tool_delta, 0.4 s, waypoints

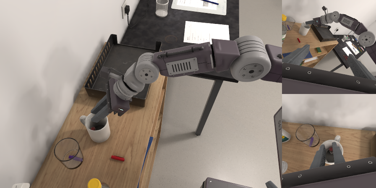R -156 656 407, -65 75 -10, -16 0 99, 21. L 184 458 84, -32 36 88, 81 -39 45, 110. Camera 790, -1 80 60, 100 1 0

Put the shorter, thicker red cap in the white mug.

R503500409500499500577 L500500500500500500500
